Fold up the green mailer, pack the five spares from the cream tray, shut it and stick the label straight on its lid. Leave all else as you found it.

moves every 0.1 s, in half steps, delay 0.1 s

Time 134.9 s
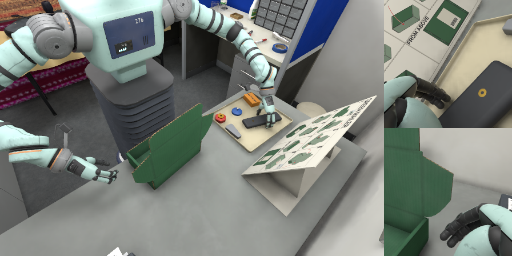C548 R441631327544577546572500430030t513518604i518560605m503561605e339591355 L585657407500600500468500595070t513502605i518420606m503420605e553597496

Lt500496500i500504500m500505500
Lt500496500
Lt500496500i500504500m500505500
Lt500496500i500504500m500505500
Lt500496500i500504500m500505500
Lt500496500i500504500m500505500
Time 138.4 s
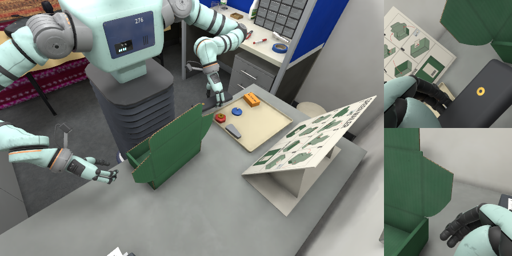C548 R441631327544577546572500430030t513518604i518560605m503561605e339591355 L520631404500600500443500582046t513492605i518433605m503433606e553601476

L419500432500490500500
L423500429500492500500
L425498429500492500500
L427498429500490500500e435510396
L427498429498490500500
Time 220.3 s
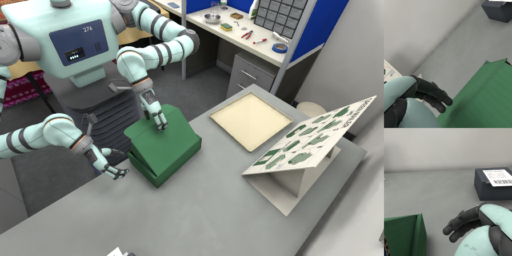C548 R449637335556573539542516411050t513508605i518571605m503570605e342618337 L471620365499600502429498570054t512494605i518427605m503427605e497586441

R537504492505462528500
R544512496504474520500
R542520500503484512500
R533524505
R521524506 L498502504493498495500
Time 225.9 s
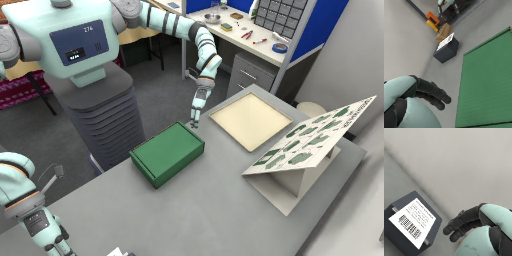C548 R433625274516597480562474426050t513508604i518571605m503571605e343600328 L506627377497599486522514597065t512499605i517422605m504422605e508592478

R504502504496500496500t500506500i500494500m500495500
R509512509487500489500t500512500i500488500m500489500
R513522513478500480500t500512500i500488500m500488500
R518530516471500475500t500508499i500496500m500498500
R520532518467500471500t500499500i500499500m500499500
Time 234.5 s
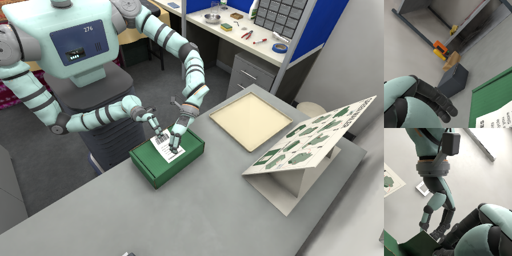C548 R474638366557548433526412460000t513533604i517541605m504543605e370648387 L488633346487592463531539587019t513477605i517445605m504444605e497606454

R496500502
hold
R498498500
L496496500
hold
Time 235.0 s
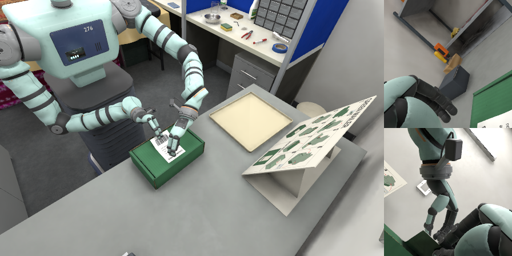C548 R474639366557548433526412460000t513533604i517541605m504543605e370648387 L488633346486592462531540586020t513477605i517444605m504444605e497606454

R496496500
R496496498
R496498498498498500500 L498506500
R496498498498496500500 L498518500
R496496498500498500500 L496524500
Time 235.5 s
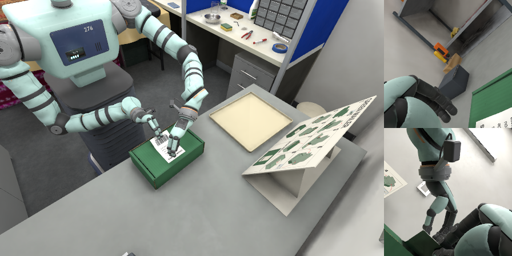C548 R474639366558547434527412461000t513533604i517541605m504543605e369648386 L488635346486591462531540586020t513477605i517444605m504444605e496608454

L496524500
L498520502
L498516502
Rt502511496i500497498m500498499 L496510500
hold
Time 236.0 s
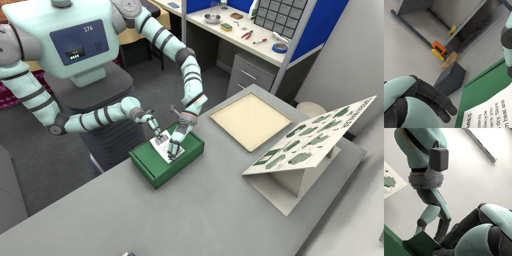C548 R473638366558547434527412461000t513533604i517541605m504543605e369648386 L488640346486591462531541586018t513475604i517444605m504444605e495610454

Lt500503501
Lt500504501
hold
Lt500505501
R498498498
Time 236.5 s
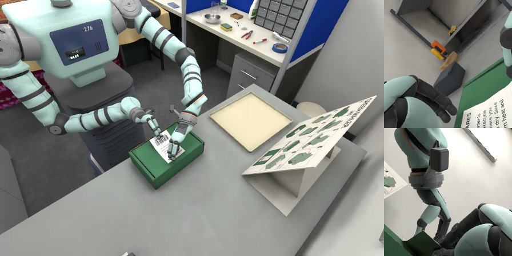C548 R473638366558547434527412461000t513533604i518541605m504543605e369648386 L488640346486592462531540586018t513474604i517444605m504444605e495610454

Lt500506501
hold
Lt500507501
hold
Lt500508502
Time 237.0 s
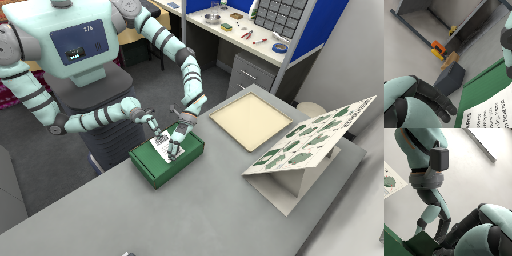C548 R473638366558547434527412461000t513533604i518541605m504543605e369648386 L488640346486591462531540586018t513475604i517444605m504444605e495610454

Rt501506498i500498499m500499499
R498496500t499500500i500501500m500499500 Lt500508502
R500494498t500499500m500501500 L498506500
R500492498t500498500i500502501m500502500 Lt500509501
Rt500498500i500503501m500503500
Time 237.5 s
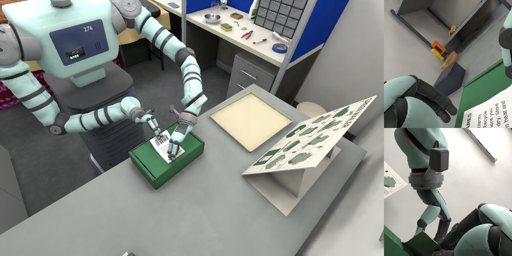C548 R473638365558547434527412461000t513531605i518541605m504544605e369648386 L488639346486591462531540586018t513475604i517444605m504444605e495610454

R498494500t500498500i500505501m500504500 Lt500510501
Rt500491500i500514501m500509500 Lt500510502
Rt500489500i500510500m500509500
Rt500489499i500510499 Lt500510502
Rt500492499i500504499
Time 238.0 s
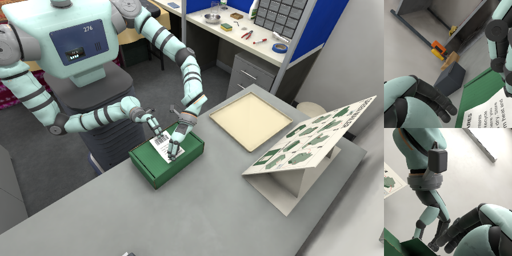C548 R473637365558547434527412461020t513521604i518553606m503554605e369648386 L488639346486591462531540586019t513476604i517444605m504444605e495610454

Lt499511501
Rt500498500
hold
R494496505t500501500 Lt499511502
R493496507t500502500
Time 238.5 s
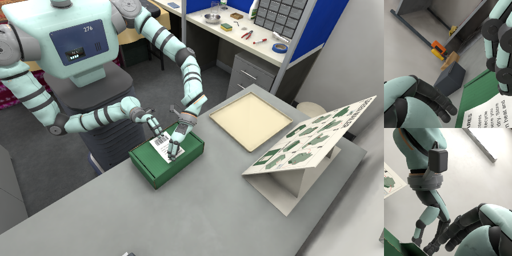C548 R473637365558547434527412461025t513517604i518555605m503555605e369648386 L488639345486591462531540586019t513476604i517444605m504444605e495610454

R489496511t500503500 Lt499511502
R485498514t500505501
R483498516t500505501 Lt499512501
R482498518
R484494518 Lt500513501
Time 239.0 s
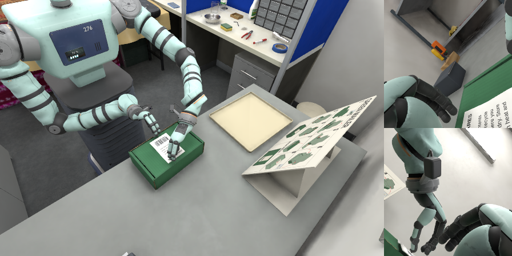C548 R469637370558547434527412461019t513523605i518555605m503555605e366649388 L488639346486591462531540586019t513476604i517444605m504444605e495610453

R487488513
R493480509
R498470502
R500472498
hold
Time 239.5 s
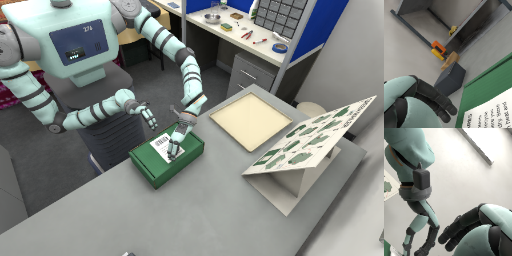C548 R468632371558548434527412461019t513524605i518555605m503555605e366649390 L488639345486591462531541586020t513476604i517444605m504444605e495610453

Lt499513502
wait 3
Lt500514501
R500498500
hold
hold
R517500484502498504500e515494484 L498506500t499518501i500497500m500497500
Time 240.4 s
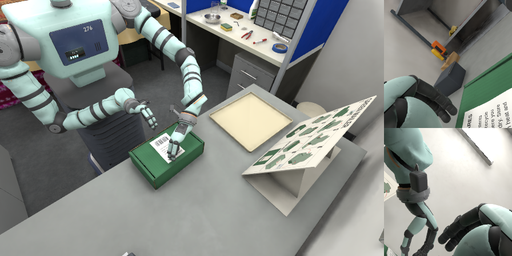C548 R468632371558547434527412461019t513524605i518555605m503555605e366649389 L488639345486591462531541586020t513477604i517444605m504444605e495610453

R533502465507496509500e528488475 L498506498t500525500i500491500m500491500
R545504451509496513500e535484472 L498506496t500529498i500489500m500489500
R551506445510494515500e541480468 L496506498t500530498
R547510449510494515500e535480470 L496506500t500529497
R538516458509496511500e530484475 L498506500t501527497
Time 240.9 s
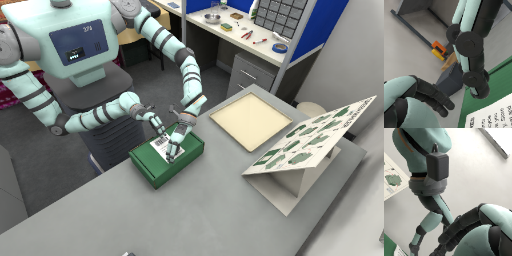C548 R479634360555558439538418456019t513524605i518555605m503555605e375645382 L487638344486591462530541586040t513486604i517433605m504433605e495609452

R523520474505498506500e517490484 L498506500
R509520489e505496493 L498508498t502521497
R495514507 L498508498t501517497
R482508522 L498508500t501513497
R473504531t499497500 Lt501508498
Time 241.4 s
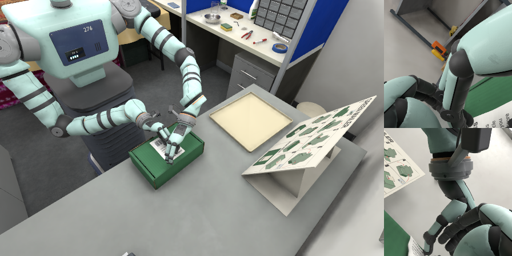C548 R482639356553561442541421455015t513528604i518555605m503555605e376644381 L487638343486592462531540586050t513495603i517433605m504433605e494609451

R467504535 L500506504500500498500t501508499
R465502536t499493501 L501504508506506495500t501506499
R467498535t499493501 L501502510515514492500t500507499
R475480527t499493501e487506509 L501502510521518488500t499506499
R478460516500500502500 L499500510521518488500t498504500
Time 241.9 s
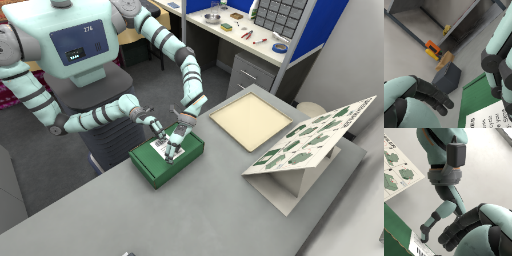C548 R474639366553561442541421455018t512524604i518555605m503555605e369648386 L487639344488595471538532587052t515497601i517433605m504433605e495605448

R466452501505494506500t500499500 L501496512523518488500
R448450487507490509500t501502500 L499494512523520488500t498498501
R432460467509484513500t501503500e451498451 L497492510523520488500t499491503
R423476451514480517500e436492428 L497496510523518488500t500490503
R420482444514478517500e430486429 L499504508517514490500t500492502
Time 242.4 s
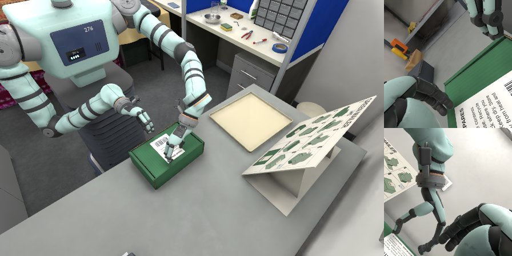C548 R461628362553570452553428454019t513523605i518555605m503555605e358648377 L488639348497600493557508582050t512495603i517433605m504433605e493596440

R422482444514478517500e429478429 L497512508510508495500
R427482449514478519500 L488512517504502498500
R433484454512480517500 L473506531t500499500
R448486465509484513500 L464506542
R463488476507490509500 L462506546m500499501
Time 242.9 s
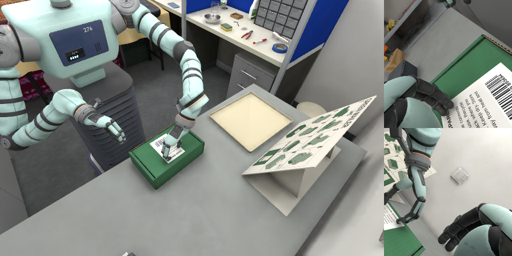C548 R441625348549583472572444460018t513524605i518555605m503555605e339640360 L484641353501600499561500579044t512489605i517433605m503433605e496598444

R480494486505496506500 L460506546e520506540
L460506546t501500500
L460506546i501500500
L462502544m501499501
R500496502 L473488531t502500500
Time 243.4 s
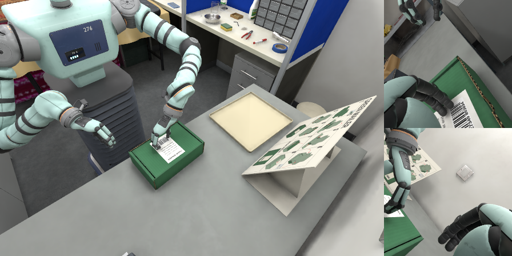C548 R437624346547585476575447460018t513524605i518555605m503555605e336638357 L474642365501600499561500580044t512489605i518433605m503433605e501599455

L485474516t501500500m501499501
L493476507
Lt499500500m500500499
Lm499501499
L500498502
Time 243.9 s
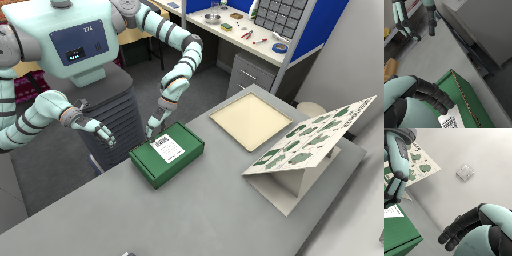C548 R437624346547585476575447460018t513524605i518555605m503555605e337638357 L471638368500600500561500579044t513489605i518433605m504432605e502597456

hold
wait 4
R494494499500498500500t500495500i500505500m500505500 L507468511498498500500t500506500i499494500m500494500
R487490495t500489500i500511500m500511500 L522442522494494503500t500511500i499489500m500489500
R483488492500496502500t500484500i500516500m500515500 L546448538490486505500t500512500i500488500m500488500
R481488490500496502500t500486500i500514500m500513500 L568464551485480508500
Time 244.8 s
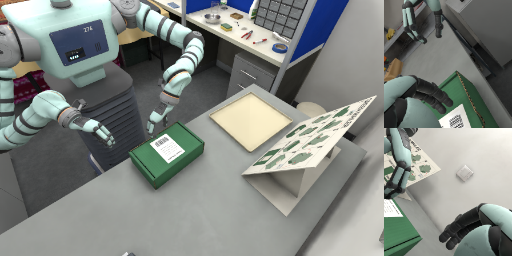C548 R436623345547585476576447461032t513517605i518562606m503562606e334636355 L475631371499600496558503582059t512496605i518425605m503425605e506593464

R480486486500496502500 L578472558483476508500i500497500
R478484484500494502500 L582474560483476508500
R476484484500494502500 L580474560483476510500
R476486484 L580474558483476510500
R480488486500496502500 L576476555485478508500
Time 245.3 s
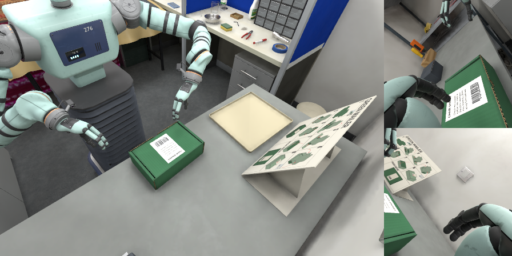C548 R430620340546586479579449465054t513506605i518573606m503573606e326629351 L497623386494598479537522590070t512502605i518420605m503419605e508592490

R485488489 L571478551485480508500
R487490491502498500500 L557484543488484505500
R489492493500498500500 L539488530492488503500
L518492514496492502500
L504496504
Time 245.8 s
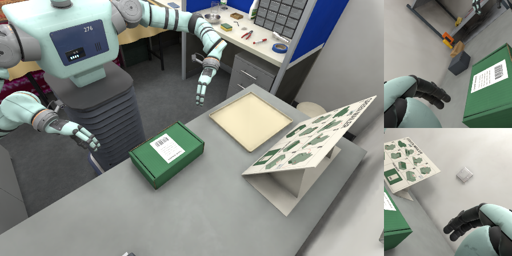C548 R426618338546587480580450467055t513506605i518573606m503573606e322625349 L513619397493594467521534592070t512502605i518420605m503419605e506592502

hold
hold
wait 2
L496496500
hold
hold
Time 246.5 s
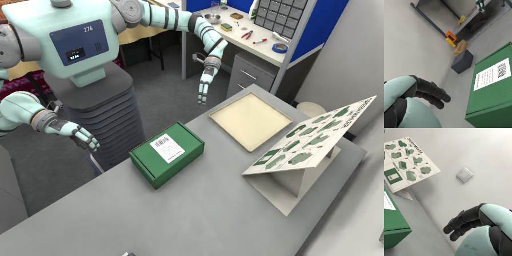C548 R426618338546587480580450467055t513506605i518573606m503573606e322626349 L513619397493594467520534592070t512502605i518420605m503419605e506592502

hold
hold
hold
hold
hold
